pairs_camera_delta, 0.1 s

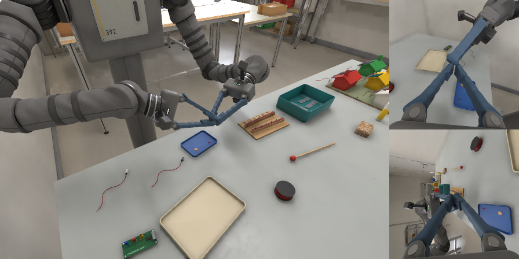R 50 -30 589, 91 18 38, -29 92 25, 0. L 64 -32 616, -61 72 -33, -74 -37 56, 3. Camera 1327, -1 -75 -66

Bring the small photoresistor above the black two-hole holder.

R: position x=+1 y=+0 z=+0 rotation rx=-0.1 ry=+0.1 rz=+0.0 grip=+15 | L: position x=+0 y=+0 z=+0 grip=-3
